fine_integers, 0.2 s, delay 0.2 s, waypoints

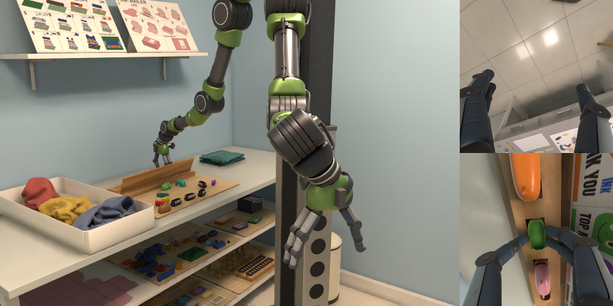R 293 -706 57, 0 0 -100, -52 85 0, 28, tips 0 -22 146, 12 23 147, -12 23 146. L 253 739 271, 0 0 -100, -100 0 0, 126, tips 0 75 145, 12 -74 147, -12 -74 147. Base. Camera 662 1355 632, -33 -92 -23, -94 34 -1
29322,-70594,5737,-8486,30233,42,2803,0,-2229,14558,1151,2262,14672,-1152,2306,14648,25315,73946,27089,22199,-22196,-10,12610,0,7517,14544,1152,-7409,14653,-1151,-7409,14653,0,0,0

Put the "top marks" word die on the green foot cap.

27780,-68975,12737,-12012,29040,37,3866,0,-2829,14558,1151,2762,14672,-1152,2806,14648,25378,73988,27033,22206,-22203,-1,12610,0,7519,14542,1152,-7410,14652,-1151,-7410,14652,36,24,-1
